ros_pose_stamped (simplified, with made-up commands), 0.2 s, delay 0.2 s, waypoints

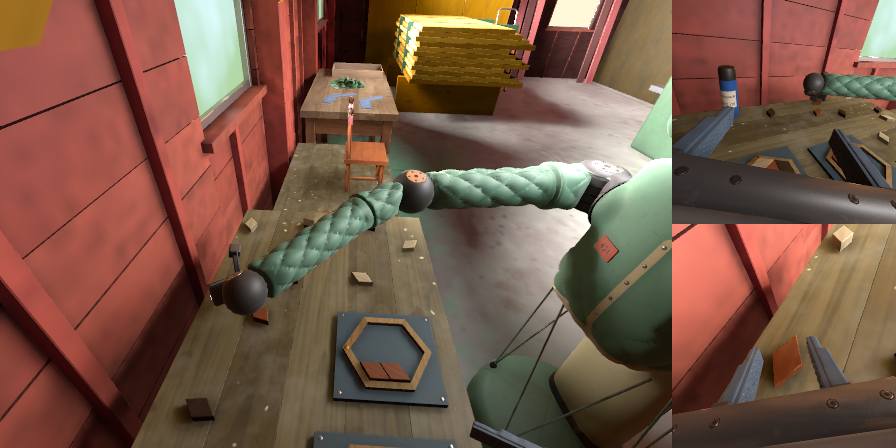R 1101 -37 40, 42 -69 -58, -85 -52 0, 52. L 698 444 239, 85 -51 -11, -52 -84 -12, 110. Base. Camera 857 552 657, -4 -81 -59, -100 3 3
right_pose: {position: {x: 1.1009, y: -0.0370, z: 0.0401}, orientation: {x: 0.776, y: -0.435, z: 0.397, w: 0.224}}
right_gripper: {position: 0.0516}
left_pose: {position: {x: 0.6982, y: 0.4442, z: 0.2391}, orientation: {x: 0.704, y: -0.242, z: 0.653, w: 0.137}}
left_gripper: {position: 0.1100}
base: {forward: 0.0000, left: 0.0000, turn_left: 0.000}

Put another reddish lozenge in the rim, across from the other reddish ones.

right_pose: {position: {x: 1.1026, y: -0.0380, z: 0.0295}, orientation: {x: 0.775, y: -0.440, z: 0.394, w: 0.223}}
right_gripper: {position: 0.0295}
left_pose: {position: {x: 0.6986, y: 0.4443, z: 0.2388}, orientation: {x: 0.704, y: -0.243, z: 0.653, w: 0.137}}
base: {forward: -0.0003, left: -0.0006, turn_left: 0.001}
